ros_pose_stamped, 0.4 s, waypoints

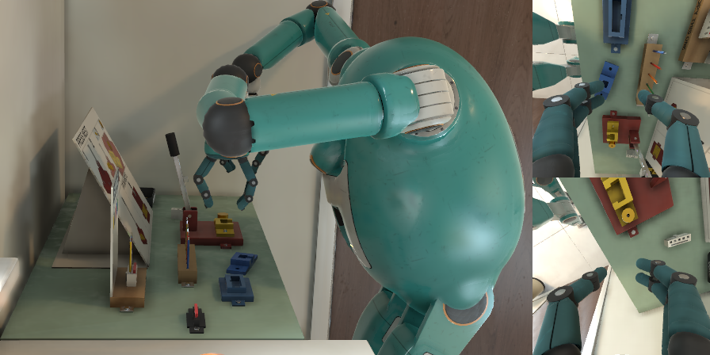R 290 -354 145, 0 0 -100, 92 -39 0, 40, tips 0 -29 146, 12 28 147, -12 28 147. L 355 -8 150, 0 -1 -100, 100 1 0, 47, tips 0 33 145, 12 -32 147, -12 -32 147. Base. Camera 482 1584 566, -13 -97 -22, -99 12 5
right_pose: {position: {x: 0.2896, y: -0.3543, z: 0.1450}, orientation: {x: -0.835, y: -0.550, z: -0.002, w: 0.001}}
right_gripper: {position: 0.0402}
right_thumb: {thumb_x: 0.0000, thumb_y: -0.0290, thumb_z: 0.1458}
right_index: {index_x: 0.0115, index_y: 0.0285, index_z: 0.1465}
right_middle: {middle_x: -0.0115, middle_y: 0.0282, middle_z: 0.1466}
left_pose: {position: {x: 0.3547, y: -0.0076, z: 0.1498}, orientation: {x: 0.704, y: 0.710, z: -0.003, w: 0.002}}
left_gripper: {position: 0.0471}
left_thumb: {thumb_x: 0.0000, thumb_y: 0.0325, thumb_z: 0.1454}
left_index: {index_x: 0.0115, index_y: -0.0315, index_z: 0.1467}
left_middle: {middle_x: -0.0115, middle_y: -0.0319, middle_z: 0.1468}
base: {forward: 0.0000, left: 0.0000, turn_left: 0.000}

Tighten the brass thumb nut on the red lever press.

right_pose: {position: {x: 0.2878, y: -0.3565, z: 0.1446}, orientation: {x: -0.835, y: -0.551, z: -0.001, w: 0.002}}
right_gripper: {position: 0.0401}
right_thumb: {thumb_x: 0.0000, thumb_y: -0.0291, thumb_z: 0.1460}
right_index: {index_x: 0.0115, index_y: 0.0284, index_z: 0.1466}
right_middle: {middle_x: -0.0115, middle_y: 0.0281, middle_z: 0.1467}
left_pose: {position: {x: 0.3548, y: -0.0076, z: 0.1498}, orientation: {x: 0.704, y: 0.710, z: -0.003, w: 0.002}}
left_gripper: {position: 0.0473}
left_thumb: {thumb_x: 0.0000, thumb_y: 0.0319, thumb_z: 0.1455}
left_index: {index_x: 0.0115, index_y: -0.0317, index_z: 0.1467}
left_middle: {middle_x: -0.0115, middle_y: -0.0321, middle_z: 0.1468}
